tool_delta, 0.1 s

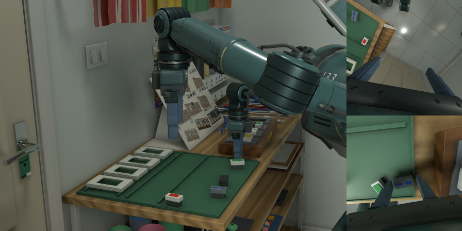R 203 538 1516, 1 100 -1, 27 1 96, 56. L -2 274 963, 0 100 0, -9 0 -100, 110. Base. Camera 1396, -1 26 97, 100 3 0

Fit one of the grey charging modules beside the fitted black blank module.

R500500500501499499460 B500500500
